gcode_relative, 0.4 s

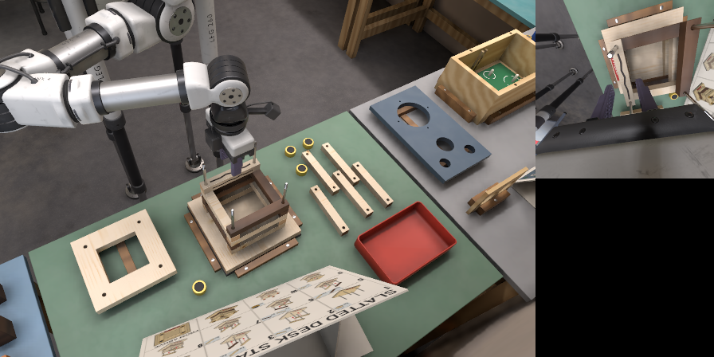R 544 -12 171, 0 0 -100, 100 -1 0, 38. Base. Camera 980 -242 841, -45 34 -83, 53 84 6

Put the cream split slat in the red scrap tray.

G91 G1 X0.5 Y0.6 Z-34.7
